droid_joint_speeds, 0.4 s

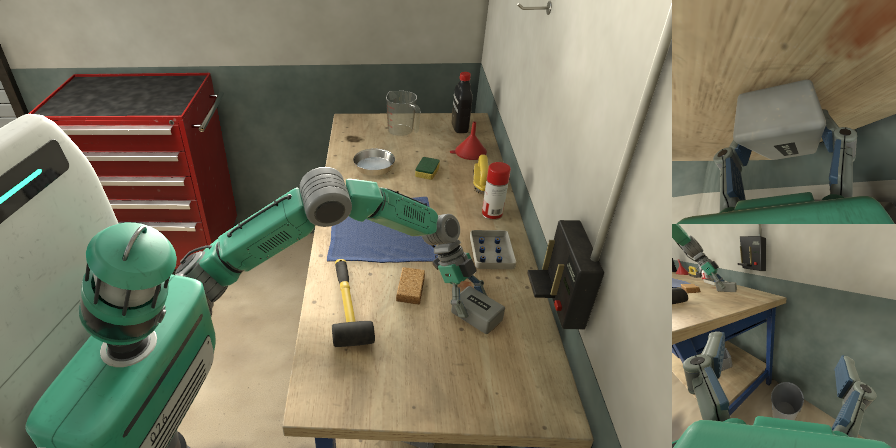R joints 130 85 37 143 -24 14 113, 434 -238 96, 71 69 -12, 68 -72 -12, 116. L joints 131 16 -26 76 56 -48 -94, 648 503 29, 48 -28 -83, 50 86 0, 74. Torso joints 227. Base. Camera 630 -529 1057, -25 76 -61, 96 28 -4

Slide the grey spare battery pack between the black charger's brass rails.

[0.01, 0.02, -0.01, 0.01, 0.02, -0.01, -0.03, 0.00, 0.17, -0.09, -0.09, 0.05, -0.03, -0.08, 0.31, 0.44, 0.000, 0.000, 0.000, 0.000]
